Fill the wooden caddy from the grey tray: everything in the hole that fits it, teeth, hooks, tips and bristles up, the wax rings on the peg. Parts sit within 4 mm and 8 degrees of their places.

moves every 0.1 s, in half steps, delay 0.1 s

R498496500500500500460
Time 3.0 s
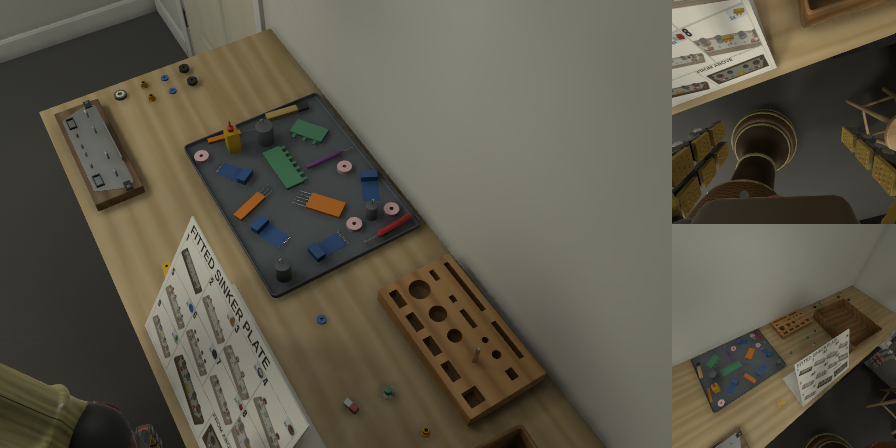C553 R436731306500600500523500403132e363587316

R497492513502494500460
R499482533501484498460
R501466566503474495500
R504452598506464492500
R505444618508458492460
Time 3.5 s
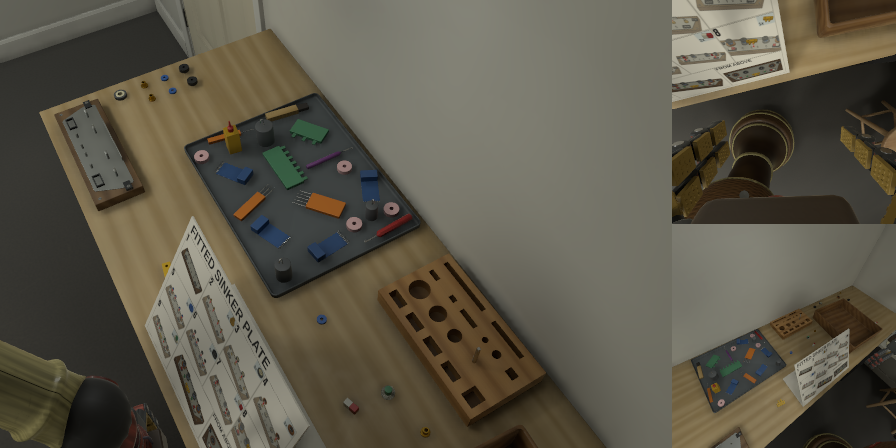C553 R437727315503600502536501407128e361585319

R507442626509458494460
R507442628509458494460
R509444627509458494460
R507448626511458493460
R507448628511458493460
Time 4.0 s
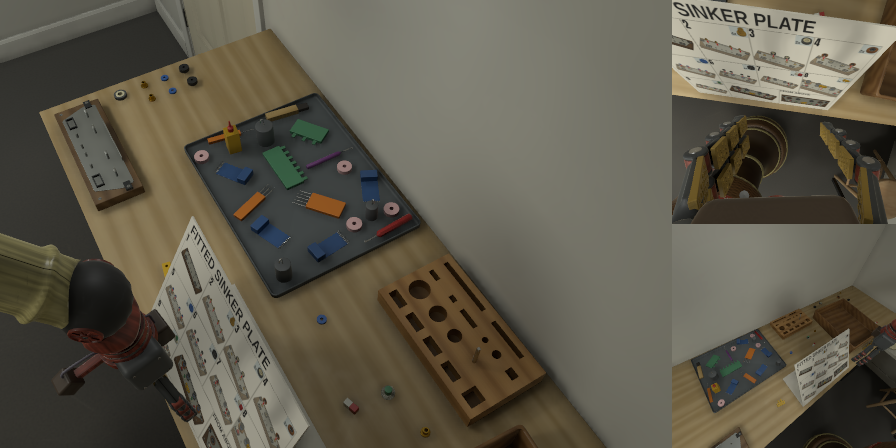C553 R438714347507599509568502427086e352580329

R508450630510458491464
R508456630510456491500
R506470624513456493500
R506484614513458493500
R505500585511464493500
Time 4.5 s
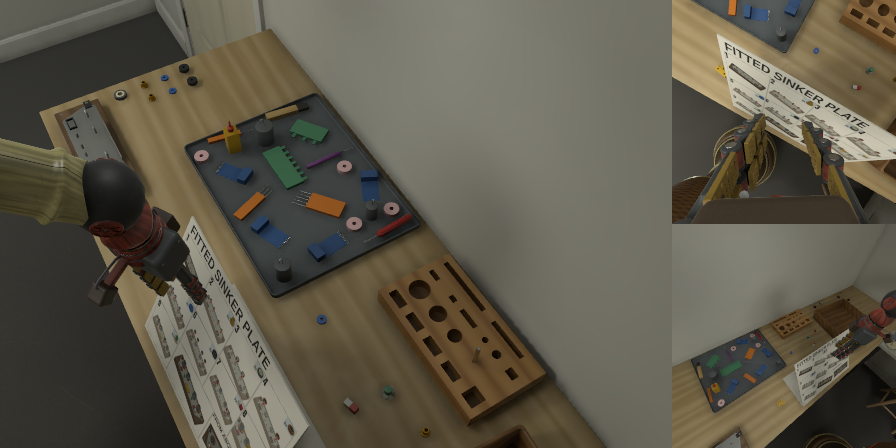C553 R440704380508598519590501457045e350579337

R504508552509474494500
R499510523507486496500
hold
R498496499502498500500
hold
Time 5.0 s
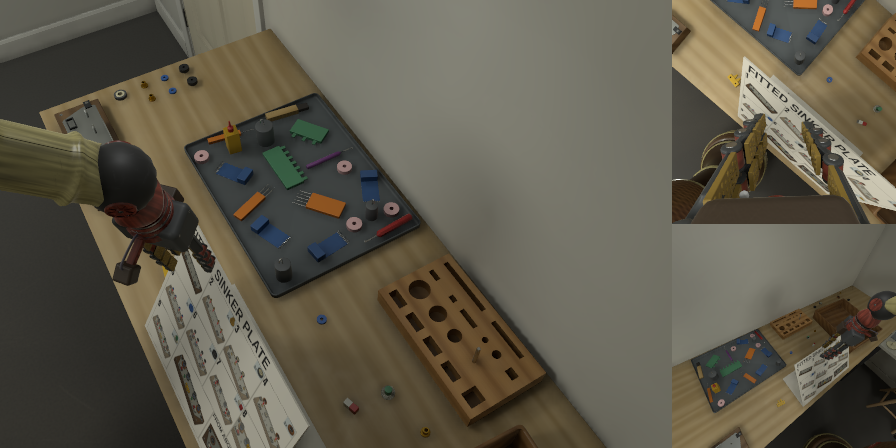C553 R441706390507597525596500472045e353581341

R500498498
B502502500
B508508500
B515516500
B523524500
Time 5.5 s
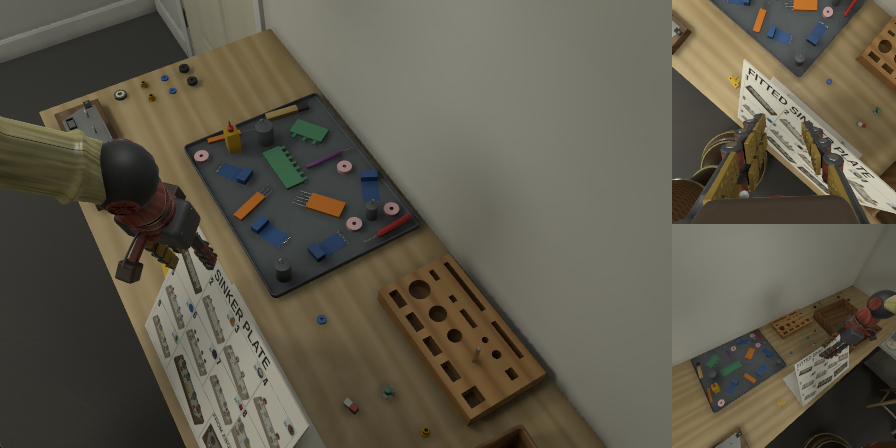C553 R442705392507597525596500473045e355582343

B529530500
B534535500
B537538500
B538539500
B537537500
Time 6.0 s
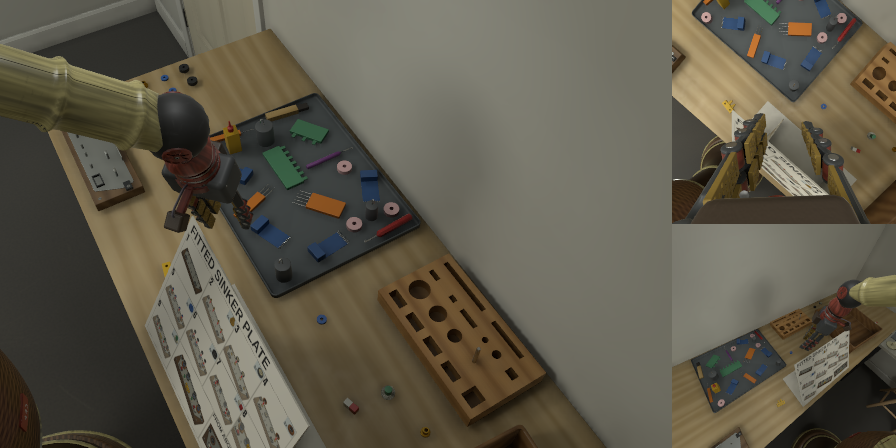C553 R454706413507597525596500473045e366582361

B534534500
B529530500
B523524500
B516517500
B508508500
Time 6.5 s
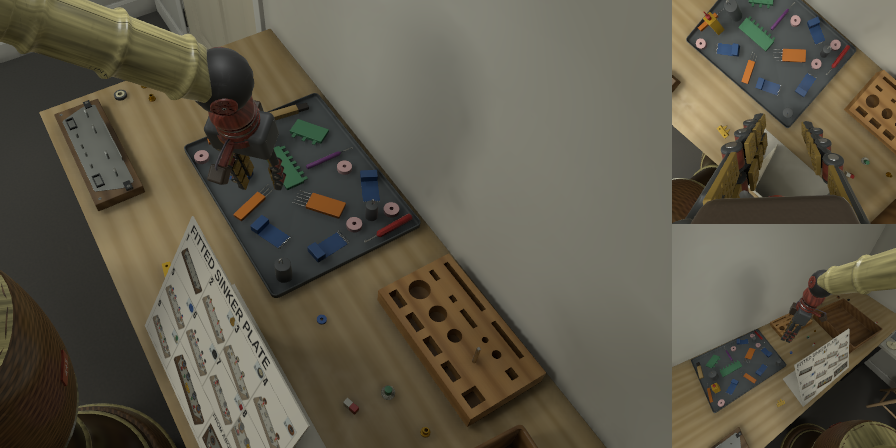C553 R465706432507597525596500473045e377581381

hold
hold
hold
hold
hold
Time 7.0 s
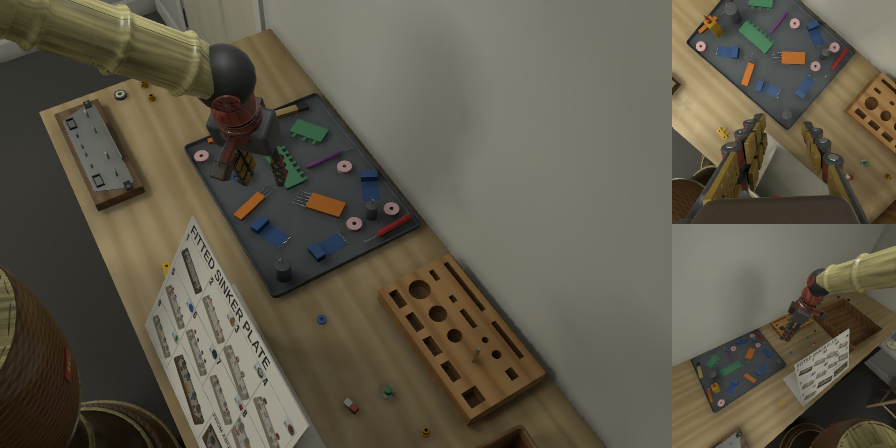C553 R466706432507597525596500473045e378581383

hold
hold
hold
R497498497
R500508498e511516504
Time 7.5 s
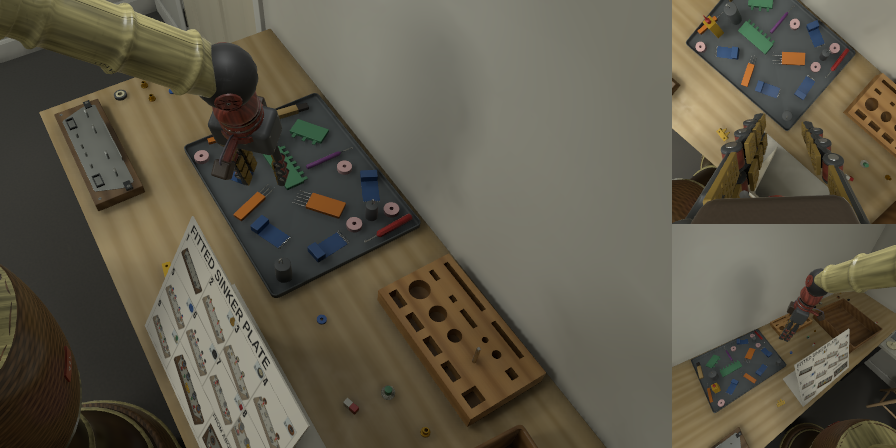C553 R466706433507597525596500473045e378582383

R500522498e509530504
R498536499e509544504
R498544499e509548504
R497550497e512550506
R497548497e511550504
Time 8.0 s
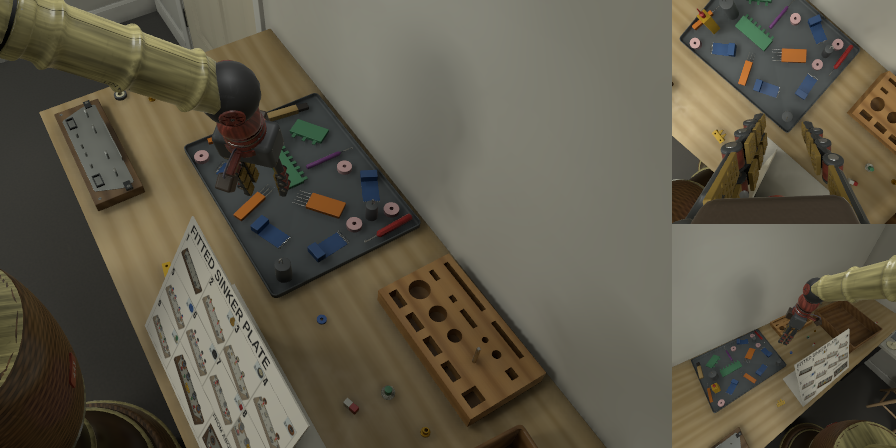C553 R466715433507597525596500473045e379589384

R497542497e509548504
R500538498e507546503
R500538498e509546502
R500538498e509548504
R497538497e507546503
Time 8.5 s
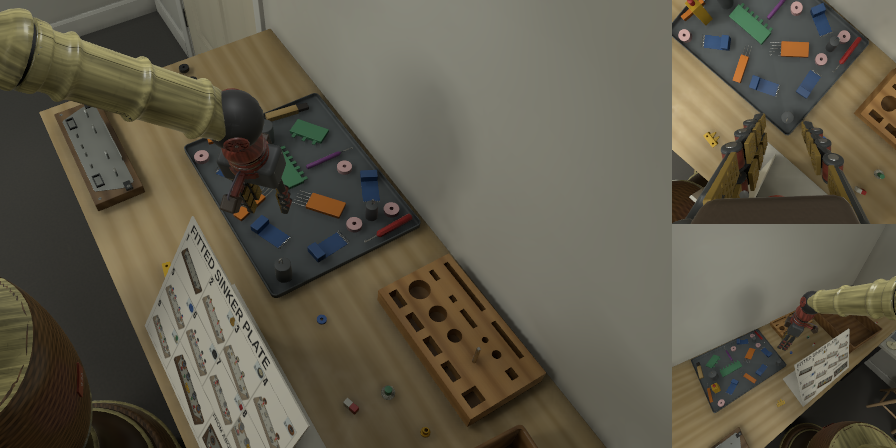C553 R466727433507597525596500473045e380600384

R497538497e507546503
R497538497e507546503
R500536498e507546503
R500536498e507546503
R500530498e504544501
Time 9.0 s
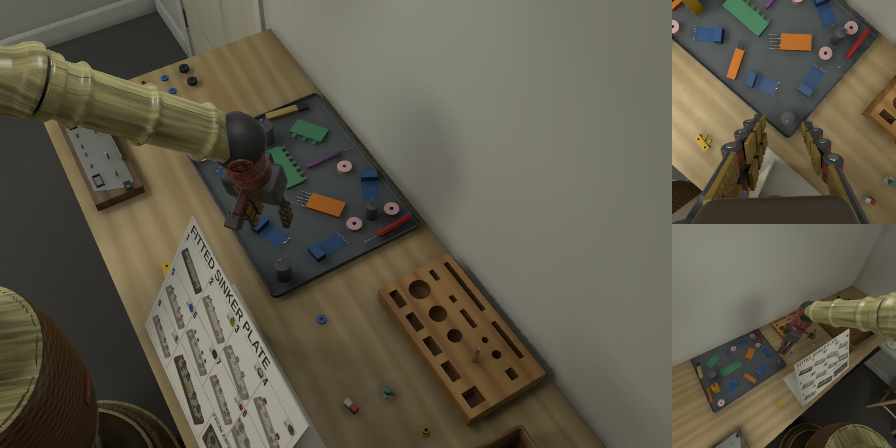C553 R466737433507597525596500473045e379611384

R497518497e502534501
R497504497
hold
hold
hold
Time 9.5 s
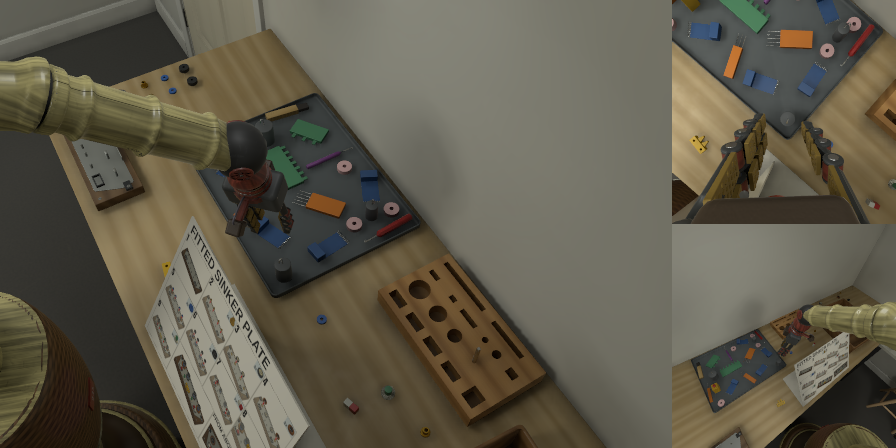C553 R466741433507597525596500473045e378617383

hold
R498522499
R495550497
R495584497
R497594497
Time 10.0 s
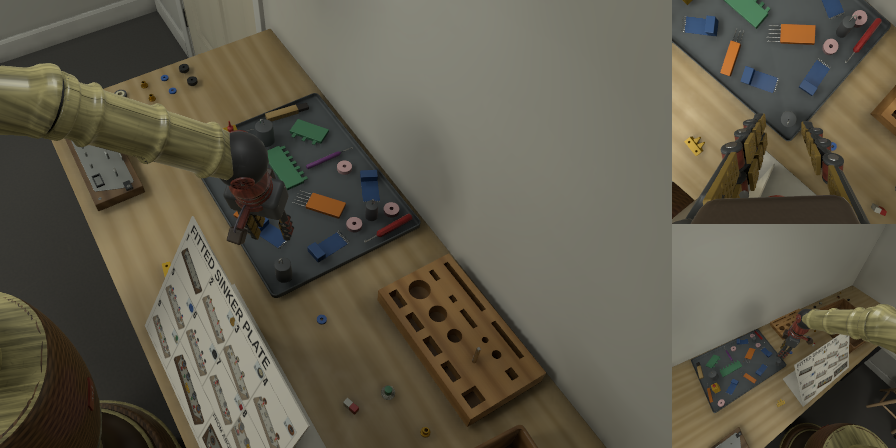C553 R466748433507597525596500473045e381618384

R495582495
R495552497
R497520497
R497504497
hold
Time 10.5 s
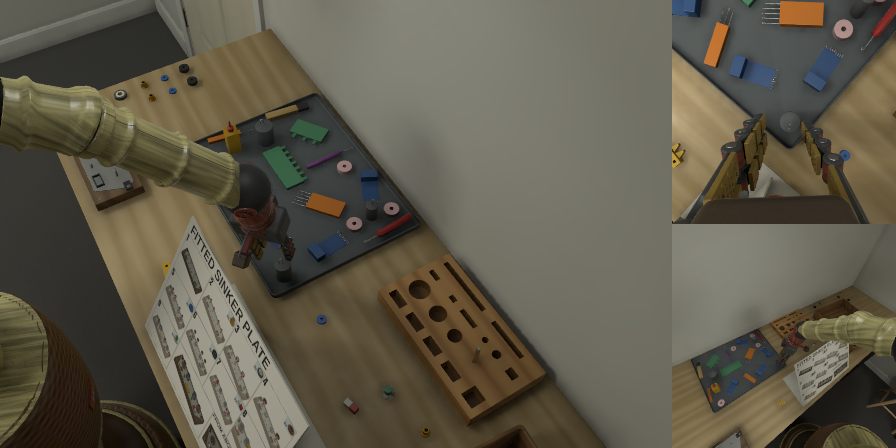C553 R465763432507597525596500473045e388625387

hold
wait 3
R497494497
hold
hold
hold
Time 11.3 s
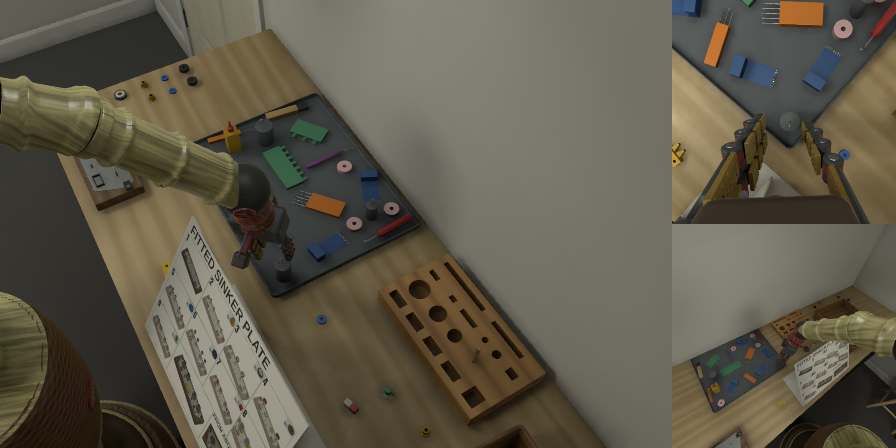C553 R465763432507597525596500473045e388624387

R504504499500504500500
R510514500500510500500
R512530499500510500500
R510542500500510498500
R504546499
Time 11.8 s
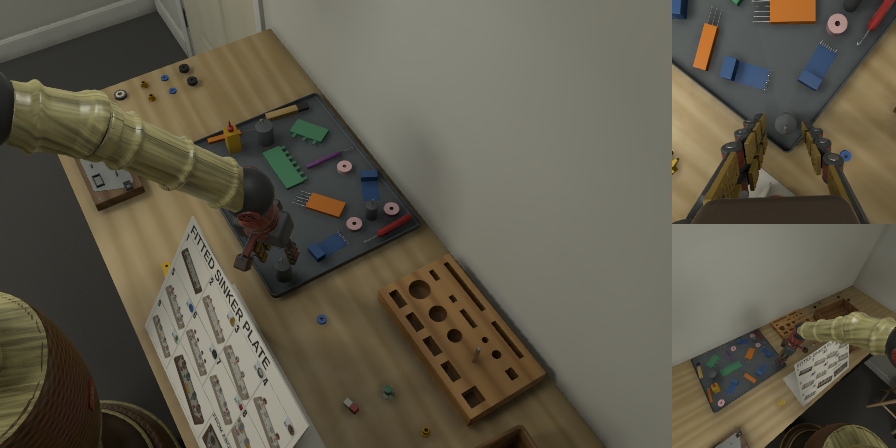C553 R467768433508597524595500467045e391626388

R500542498
R497532497
R500518498
R500506498
hold
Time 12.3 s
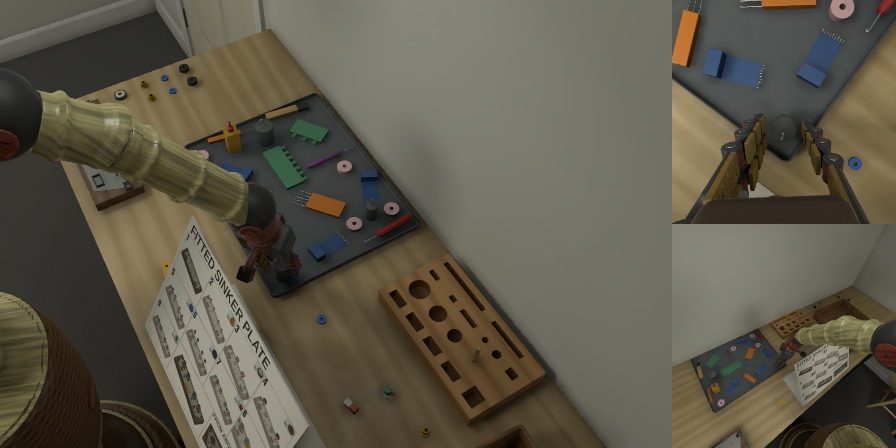C553 R468777433509597524594499466045e396631390

hold
R500496498500500500477
hold
hold
hold
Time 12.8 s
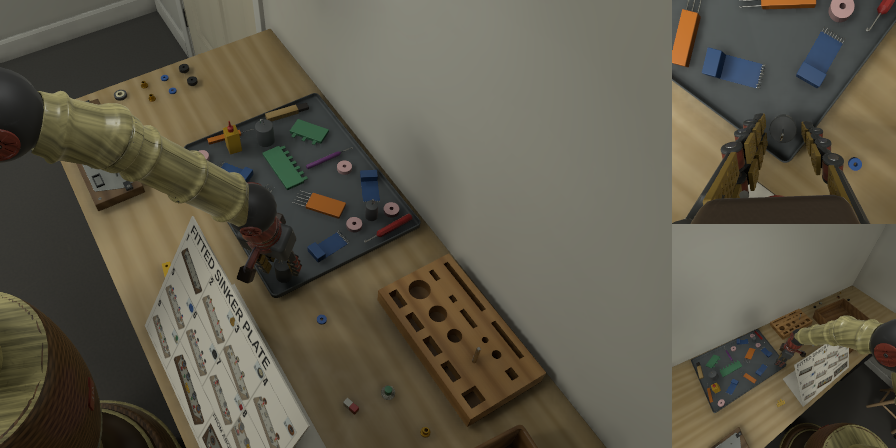C553 R468777433509597524594499466045e396632390

hold
hold
hold
hold
hold
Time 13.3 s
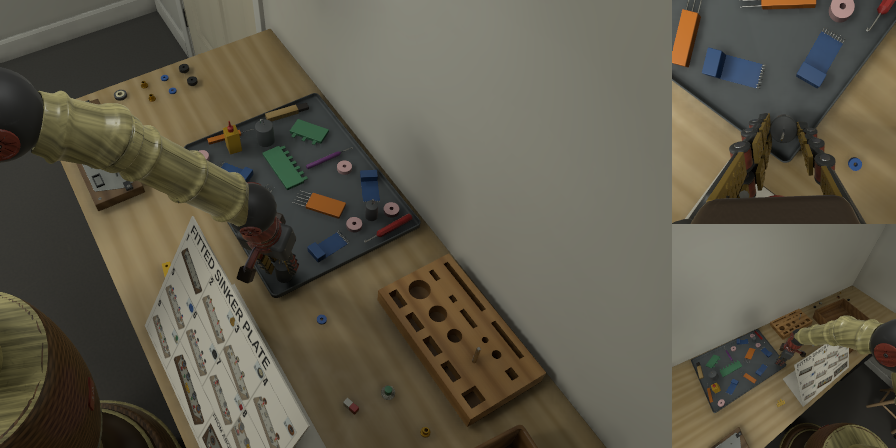C553 R468777433509597524594499466033e396632390

hold
R501486498
R507472496
R530452495502504500500
R553440492502508500500
R581442487500514500500
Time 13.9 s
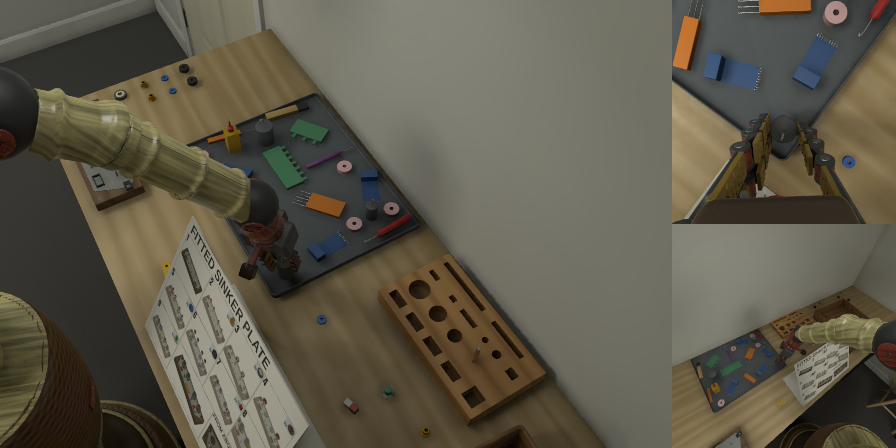C553 R470773433510597524594499465033e395630390

R601452485500518500500
R610464480500522500500
R613470474500522498500
R612478468500522498500
R611484464501522498500
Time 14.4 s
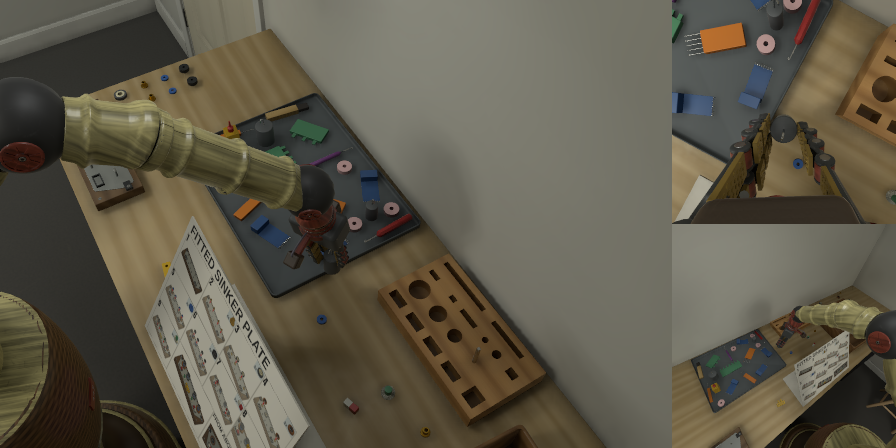C553 R496763429512597522587500450033e405635388

R610494460501522498500
R609498456501522496500
R605504449499520496500
R600508446500518498500
R592510444500514498500
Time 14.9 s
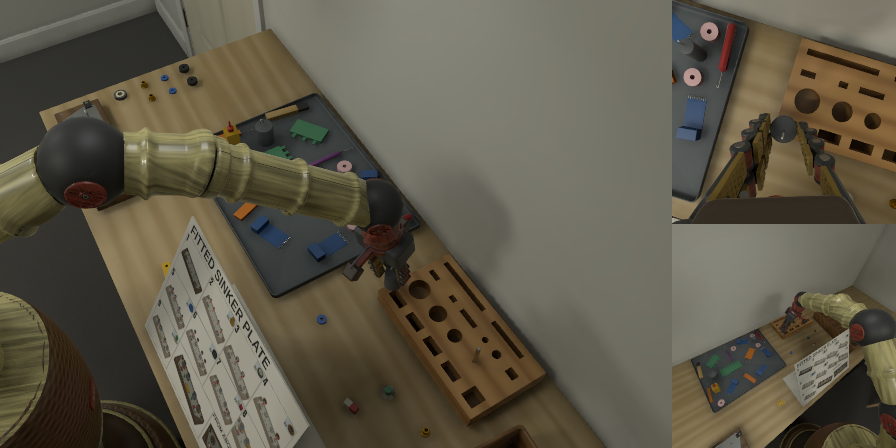C553 R524762419516597519576500435033e420648385

R580510448
R556506460
R533502474
hold
R501494496
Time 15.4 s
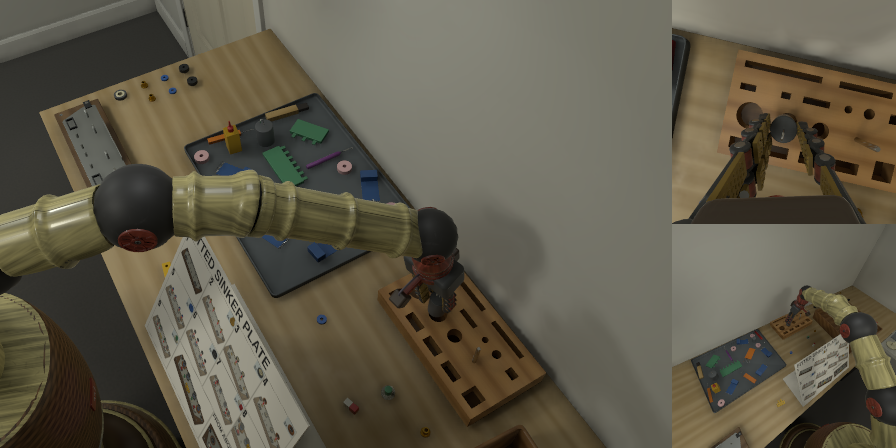C553 R543766407517597518572500430033e431662380

hold
hold
hold
hold
hold
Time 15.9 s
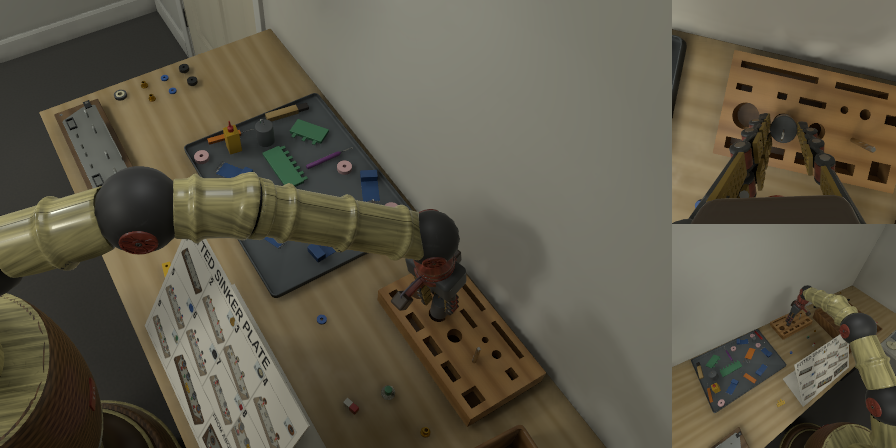C553 R543766407518597518572499430033e432663380

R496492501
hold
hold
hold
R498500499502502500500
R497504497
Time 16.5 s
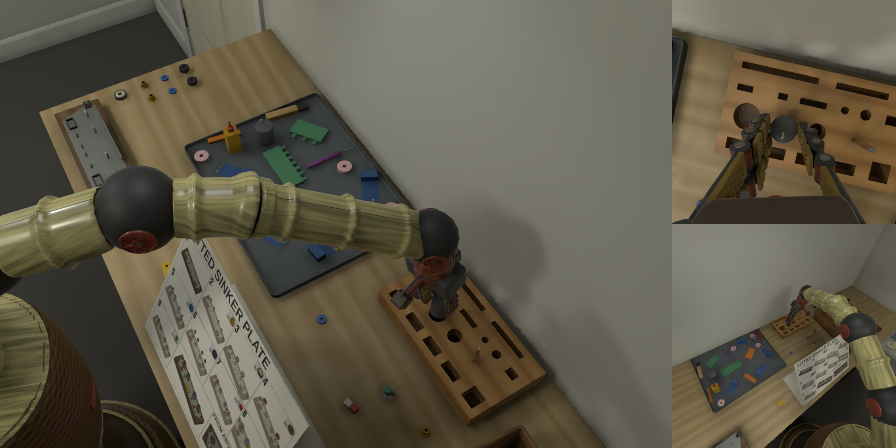C553 R543765407518597518572499430033e432663380

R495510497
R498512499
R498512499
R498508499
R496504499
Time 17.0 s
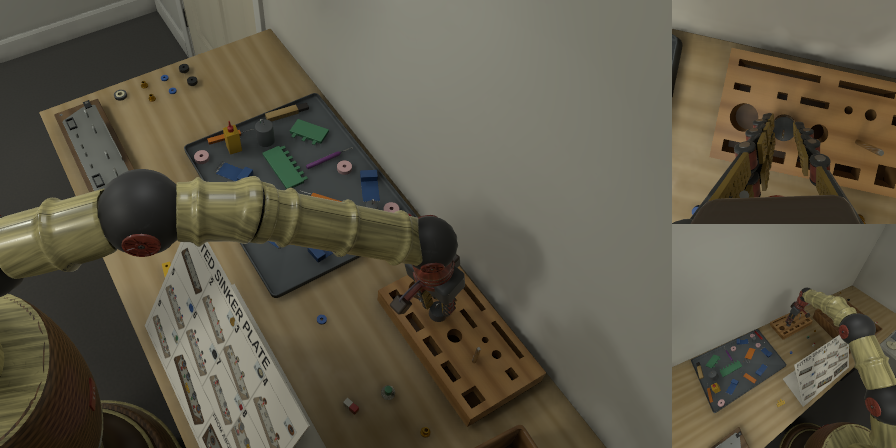C553 R543769407518597518571500430022e432664380

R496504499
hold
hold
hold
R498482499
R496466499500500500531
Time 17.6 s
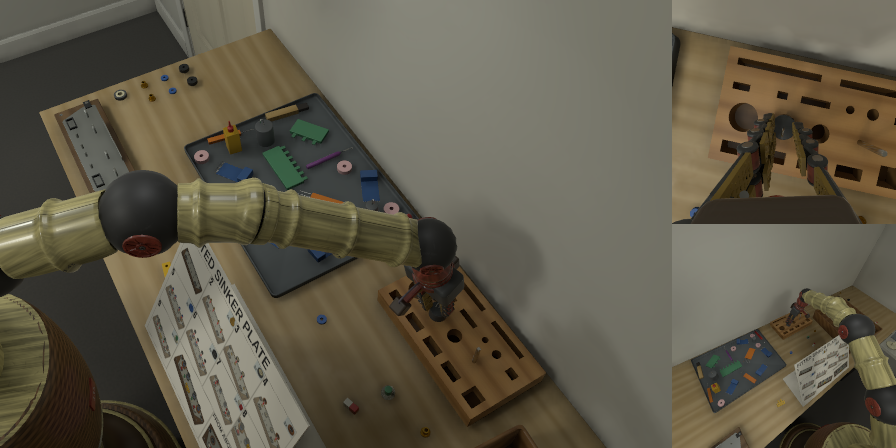C553 R543770407518597518571500430022e432665380

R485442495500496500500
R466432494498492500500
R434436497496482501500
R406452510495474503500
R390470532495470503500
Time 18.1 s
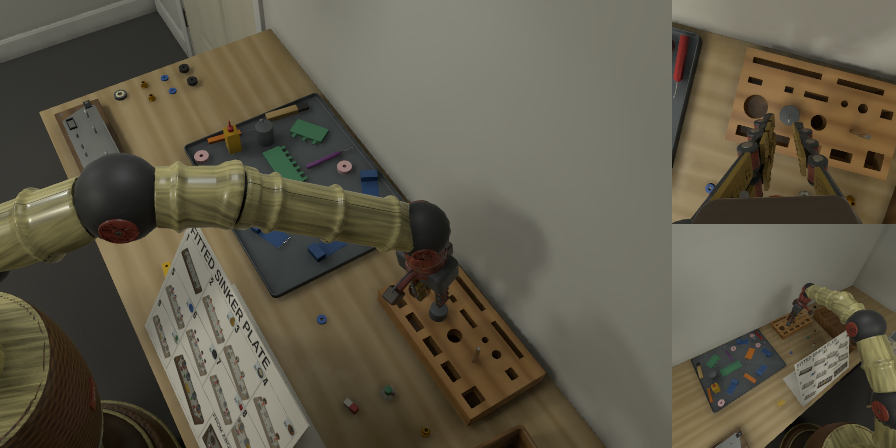C553 R537758406517597518575499434024e426653380

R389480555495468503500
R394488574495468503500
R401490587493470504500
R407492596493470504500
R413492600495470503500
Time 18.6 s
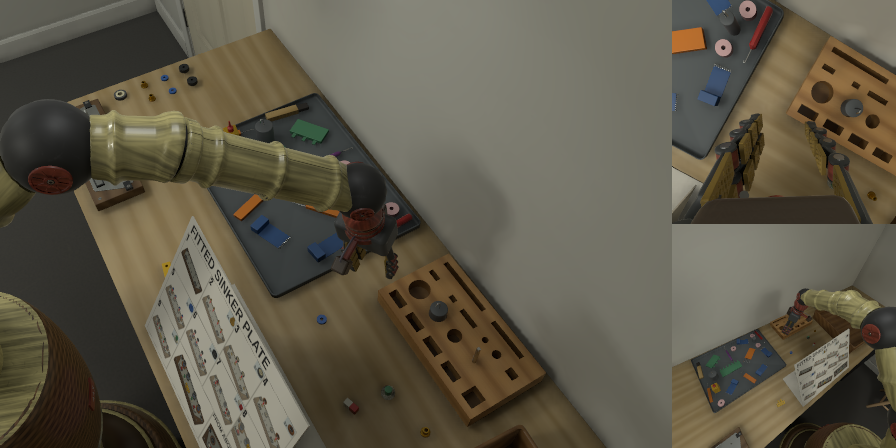C553 R510753421512598517590497457053e410638386

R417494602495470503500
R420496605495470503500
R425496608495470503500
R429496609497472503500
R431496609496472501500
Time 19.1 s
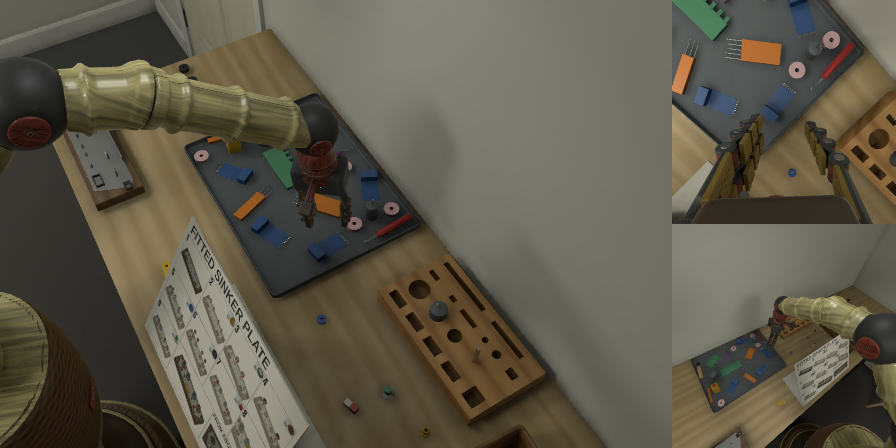C553 R489752448506599513598496482053e401634398

R431498609496472501500
R434500612496472501500
R438502613496472501500
R440504613496472501500
R442506614496472501500
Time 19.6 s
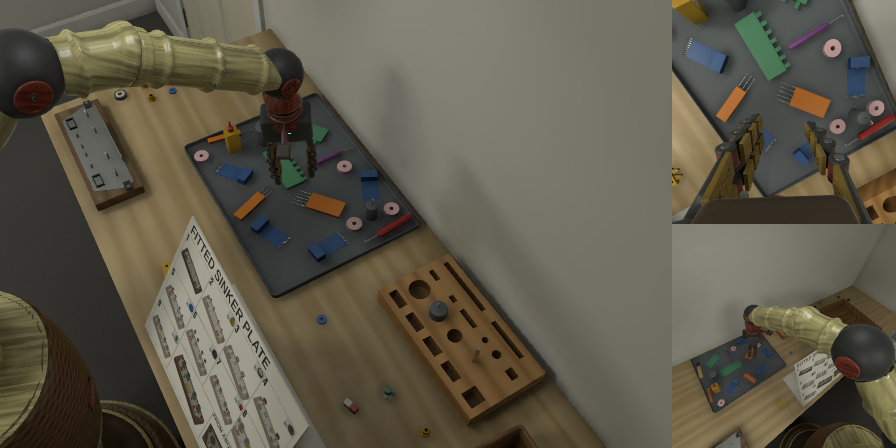C553 R472753477503600509600497507053e395636413

R442506614496472501500
R445510616496470501500
R449514617496470501500
R453518616496470499500
R463526605496470499500
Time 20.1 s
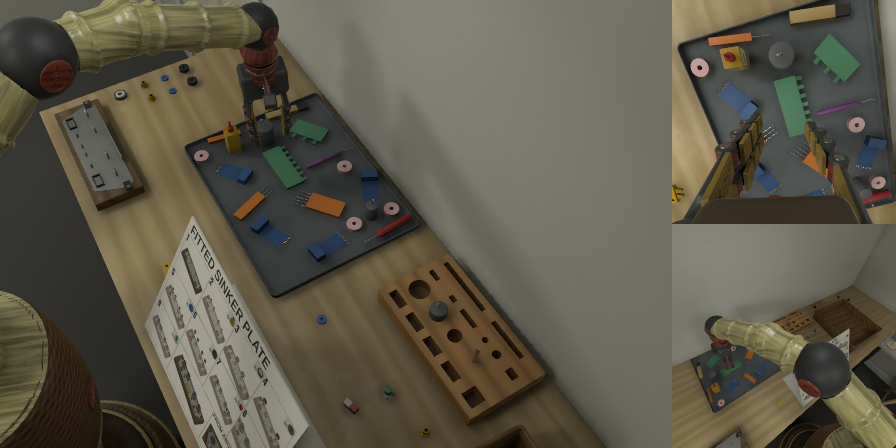C553 R458756507500600504595498533053e392646431

R474530590496472499500
R485528561498480500500
R494518534500486500500
R498506511
hold
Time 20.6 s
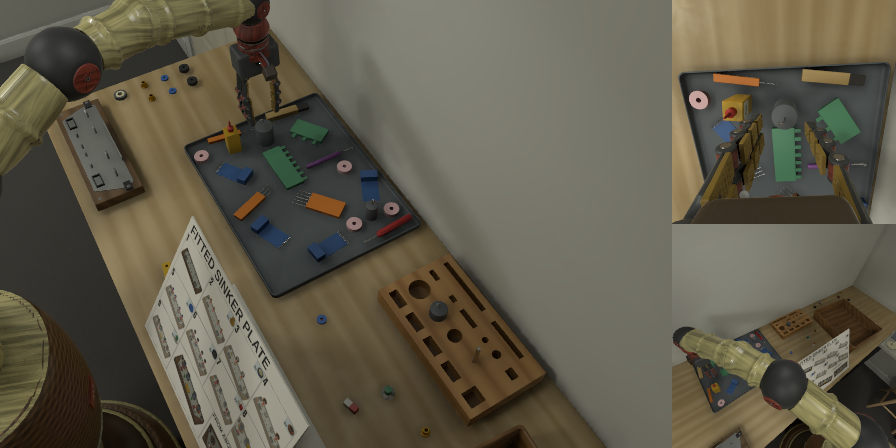C553 R452764528500600499586500552053e392662446

hold
R499496496
hold
hold
R499496496
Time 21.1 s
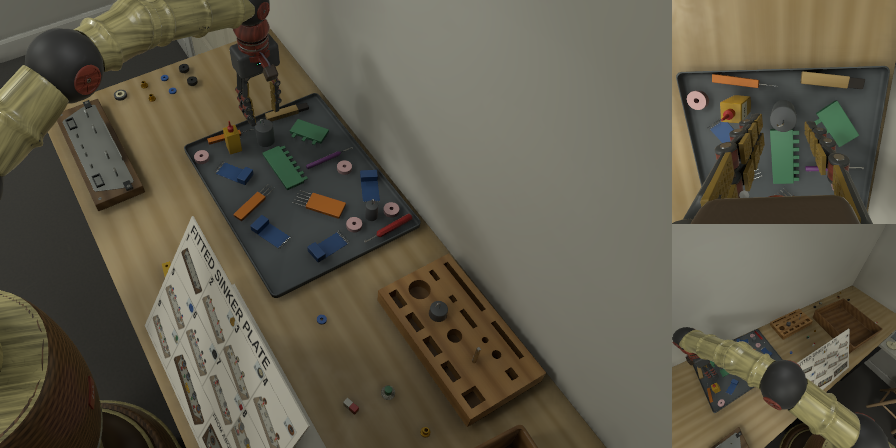C553 R452764528500600500585500552053e392663446

R499496494
hold
hold
hold
R497506497500508500500
R497520497501516498500
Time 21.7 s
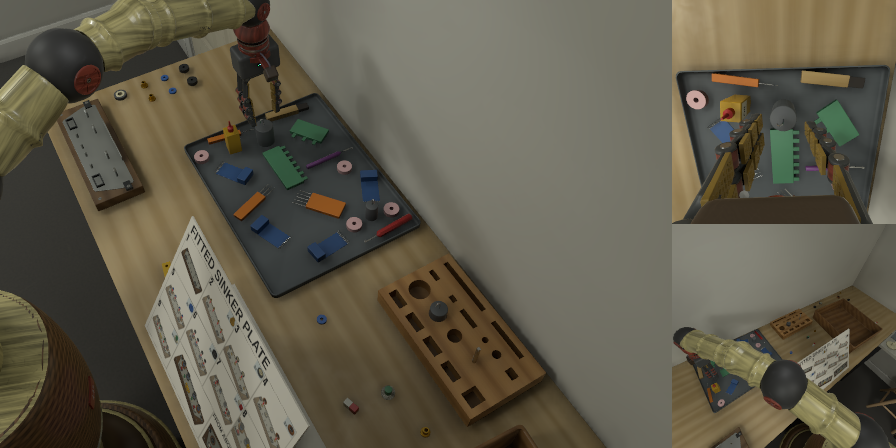C553 R452764528500600500585500552053e392663446

R495540497501514498500
R498548499502508500500
R498546499500504500500
R500534498
R497522497
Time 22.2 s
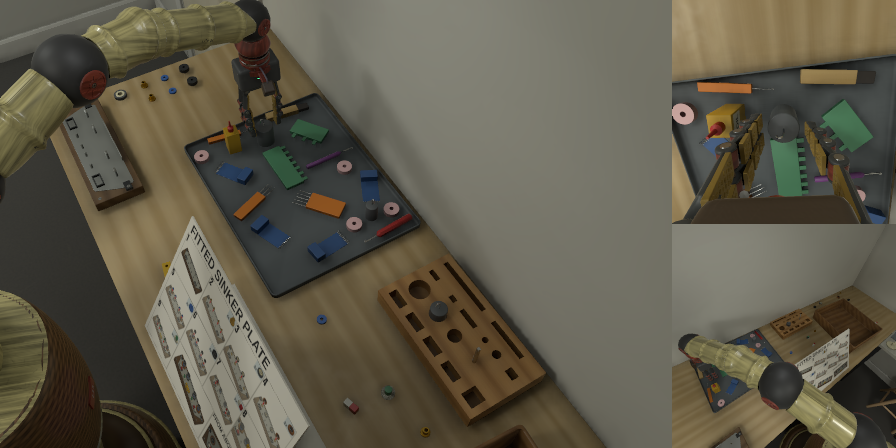C553 R452774528501600500590499544053e393667447

R497510497
R499502496
hold
R499496496500500500477
R498496499
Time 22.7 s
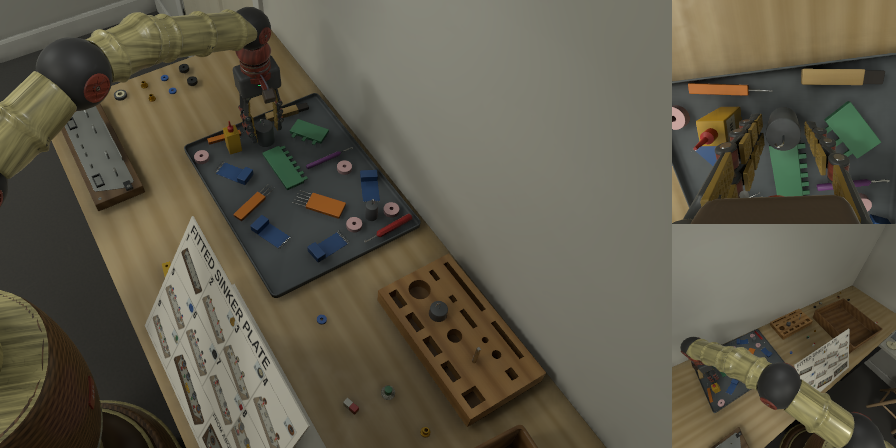C553 R452778528501600500590499544053e393669448

hold
hold
hold
hold
hold
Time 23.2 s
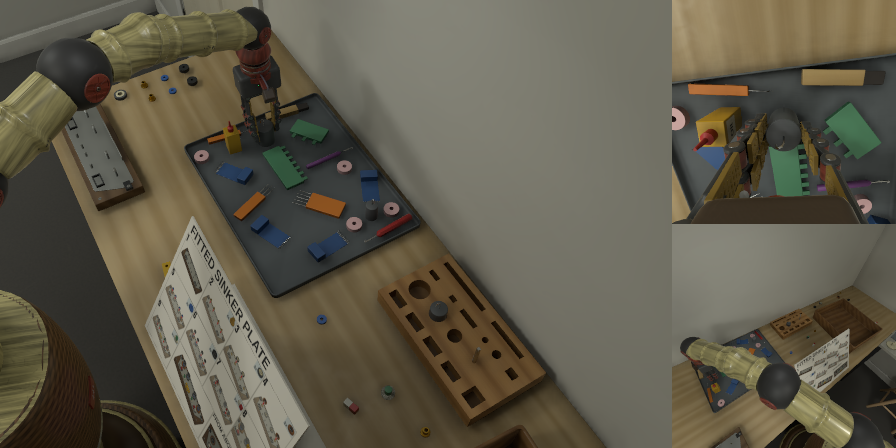C553 R452778528501600500590499544041e393669448

hold
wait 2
R499484496
R501470494500502500500
R510448483502510500500
R523434466502518500500
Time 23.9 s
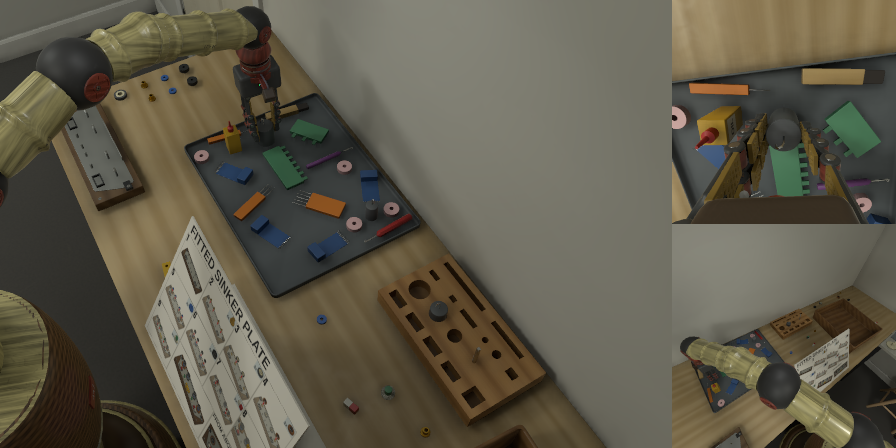C553 R452777528501600500590499544041e393668448

R541436439500528500500
R558452421500536500500
R567466410500538500500
R571474407500536500500
R568476406500534500500
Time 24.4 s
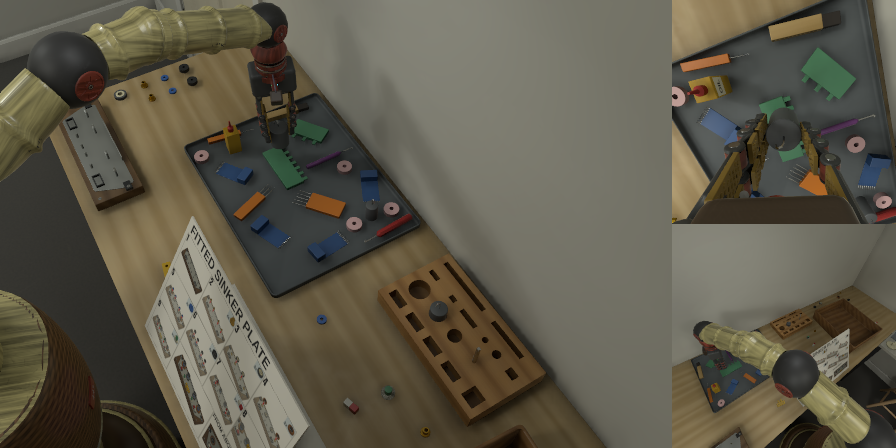C553 R464765513501600501598499520041e397658438

R568478406500534500500
R568480404500534500500
R570482406500534500500
R570482406500532500500
R570484406498532500500
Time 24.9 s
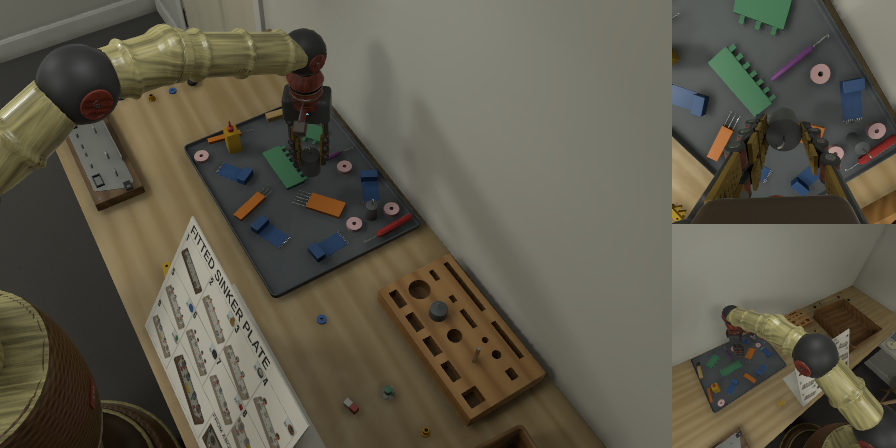C553 R483761489501600501599499489041e406654425

R570486406498532500500
R570488406500534498500
R570488406500534498500
R568486404500532498500
R570490406500532500500
